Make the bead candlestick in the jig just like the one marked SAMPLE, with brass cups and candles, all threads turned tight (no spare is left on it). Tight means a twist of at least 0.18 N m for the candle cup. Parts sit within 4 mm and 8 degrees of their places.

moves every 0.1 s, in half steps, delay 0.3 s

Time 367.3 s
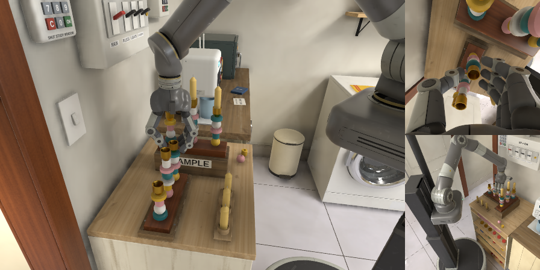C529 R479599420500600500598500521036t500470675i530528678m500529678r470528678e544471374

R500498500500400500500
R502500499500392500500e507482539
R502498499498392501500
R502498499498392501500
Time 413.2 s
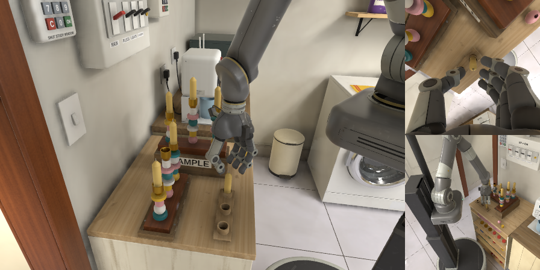C529 R522612408500600500585500553031t500472676i530526678m500526678r470526678e557456377

hold
hold
hold
hold
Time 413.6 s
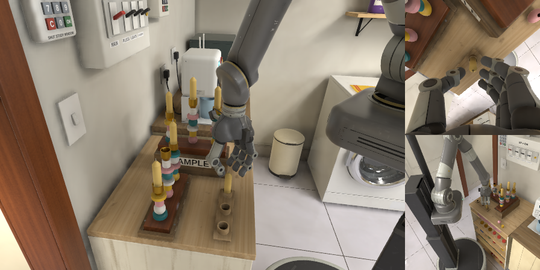C529 R522613408500600500585500552031t500472676i530526678m500526678r470526678e556457378

R500508500
R500516500
R500528500
R498538501
R501544502
R501542502
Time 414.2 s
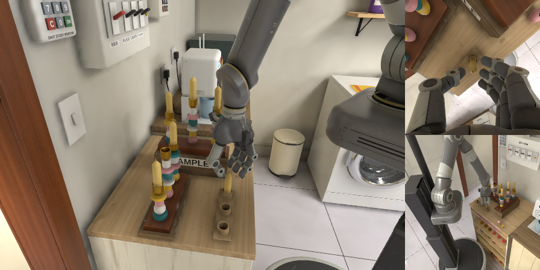C529 R522616408500600500585500553031t500472676i530526678m500526678r470526678e554459379

R500532500
R500522500
R500512500
hold
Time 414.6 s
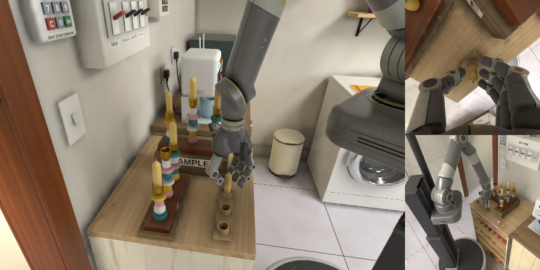C529 R522625408500600500585500553031t500472676i530526678m500526678r470526678e547465383

hold
hold
hold
Rt500504500i500496500m500495500r500497500
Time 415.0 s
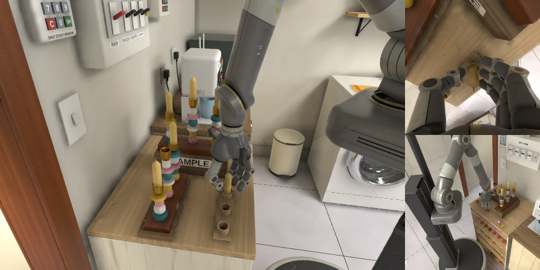C529 R522628408500600500585500553031t500472676i530526678m500526678r470526678e546466384

Rt500505500i500490500r500490500
Rm500495500
Rt500505500i500495500m500495500r500496500
Rt500505500i500497500m500495500r500497500
Rt500505500m500495500
Rt500501499m500499499r500499500
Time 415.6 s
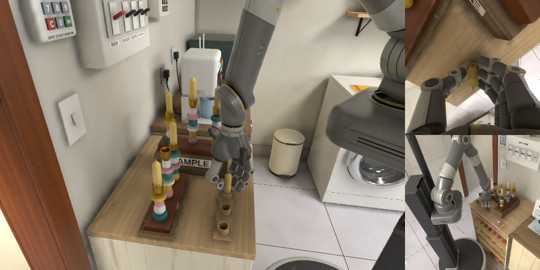C529 R522628408500600500585500552021t500477676i530517678m500521678r470518678e546466384

Rt500504498i500498499m500497498r500498499
Rt500507497i500497499m500495498r500497499
Rm500494498
Ri500497499m500493498r500497499
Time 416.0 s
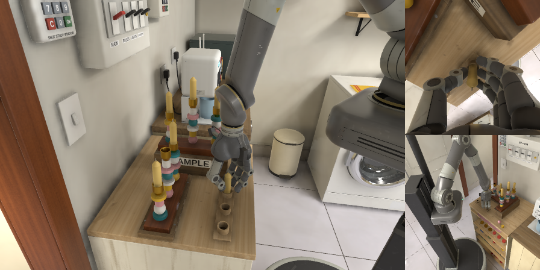C529 R522627408500600500585500552018t500479676i530516678m500520678r470516678e546466384

R500488500
R500474500m500492497
R499456498i500499500r500499500
R492438498
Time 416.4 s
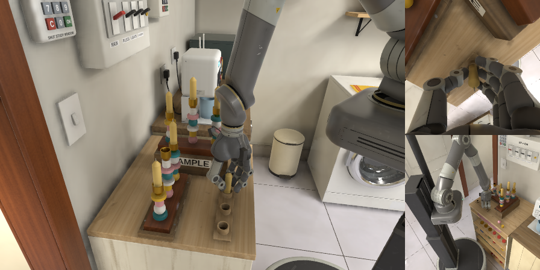C529 R522627408500600500585500552017t500481675i530513677m500521678r470513677e547465384

R475418495500502500500
R455406492
R438406490501504497500
R428410489
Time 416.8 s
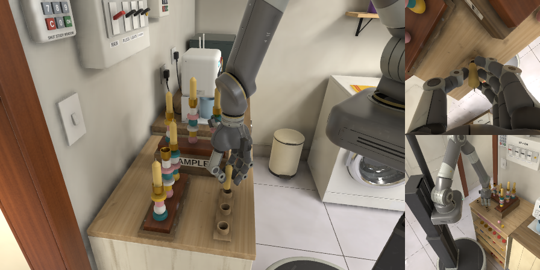C529 R520616408499600500585501552016t500481675i530512677m500520678r470513677e556457377

R420414486501504497500
R417418485503506496500
R413422486503506496500
R407430484503504496500
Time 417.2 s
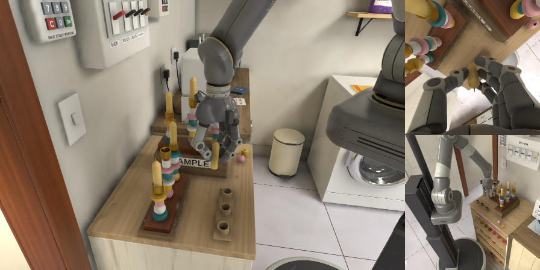C529 R504592405500600500587500549016t500481675i530512677m500520678r470512677e564453370

R410448485503504494500
R420466486503504494500
R444486489503502496500
R470498495
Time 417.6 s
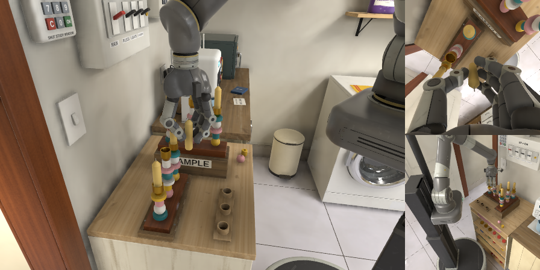C529 R485577402504600502589495546016t500481675i530512677m500520678r470512677e560457366

R488502499500500500500
hold
hold
R500500500
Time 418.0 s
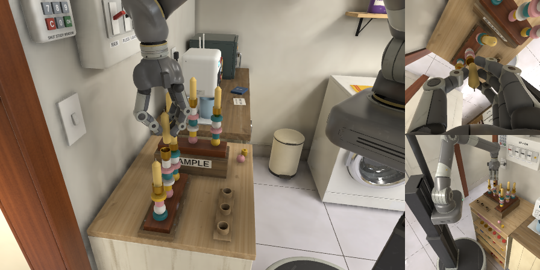C529 R477575400506600503589493545016t500481675i530512677m500520678r470512677e555462366

R500500500
hold
hold
R500506500499500503500
R501512502
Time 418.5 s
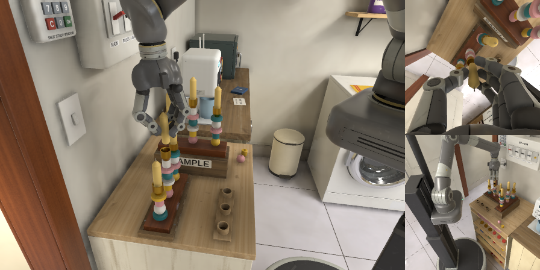C529 R476576400506600503589493545016t500481675i530512677m500520678r470512677e554463366

R501516502500500504500
R500520500498500505500
R502518499
R501516502501500502500
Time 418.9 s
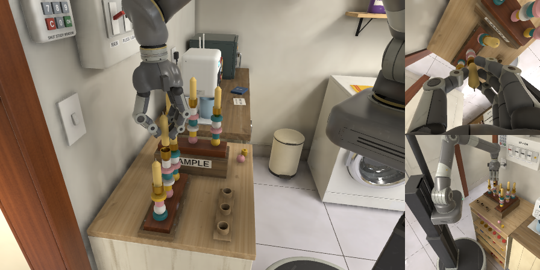C529 R476578400504600503589495545016t500481675i530512677m500520678r470512677e554463366

R500516500
R502516499
R501516502
R501514502
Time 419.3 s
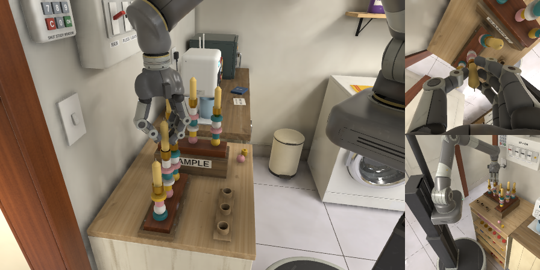C529 R476583400502600503589497545016t500481675i530512677m500520678r470512677e554464365

R500510500
Ri500499500m500491497
R500500500
hold
